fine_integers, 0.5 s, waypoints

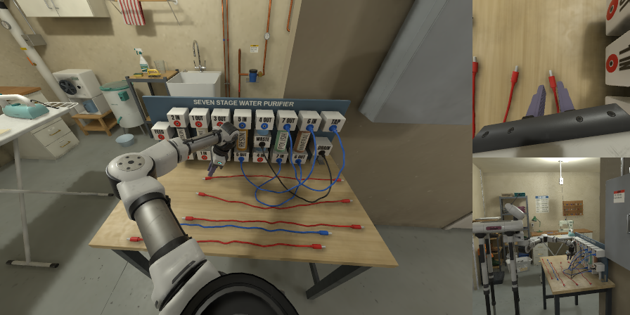R 772 150 55, -10 41 -90, 98 22 0, 23. Base. Camera 255 4 587, 76 3 -65, 5 -100 0
77192,14971,5525,-17290,-21647,-3826,2342,0,0,0

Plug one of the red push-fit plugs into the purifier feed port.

77255,15791,1373,-17407,-21634,-3938,2342,-3,1,0
